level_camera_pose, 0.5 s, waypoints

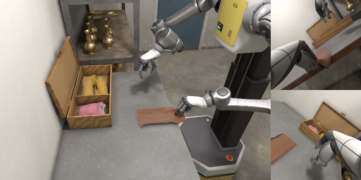R 57 588 889, -6 99 -9, -95 -9 -29, 22, tips 14 24 134, 16 77 136, 7 47 80, -11 43 72. L 223 721 735, -57 82 -6, 82 57 8, 0, tips 17 -40 135, 18 -56 136, 7 -47 72, -10 -44 63. Base. Camera 742, 0 61 79, 100 0 0
R514647472494599491405491471022t500500500i500500500m500500500r500500500 L556680434443582494582557508000t500500500i500500500m500500500r500500500 B500500500

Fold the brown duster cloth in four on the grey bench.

R514647472494599491405492471022 L564673435449586496585552507000t503476490i505523489m500499496r500497497 B501500500
